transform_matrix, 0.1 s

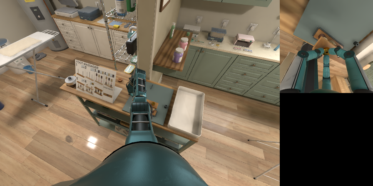R 609 90 168, -4 -22 -97, -12 -97 23, 14, tips 0 -16 152, 14 8 151, -11 7 151. Base. Camera 102 9 888, 61 7 -79, 12 -99 0
matrix: 0.992 -0.124 -0.038 0.609 -0.130 -0.966 -0.222 0.090 -0.010 0.225 -0.974 0.168; gripper: 0.014; thumb: 0.000 -0.016 0.152; index: 0.014 0.008 0.151; middle: -0.011 0.007 0.151
base: 0.000 0.000 0.000

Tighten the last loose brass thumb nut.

matrix: 0.772 -0.621 -0.132 0.611 -0.635 -0.755 -0.163 0.089 0.001 0.210 -0.978 0.165; gripper: 0.000; thumb: 0.000 0.008 0.138; index: -0.011 -0.006 0.133; middle: 0.014 -0.007 0.132
base: 0.000 0.000 -0.001
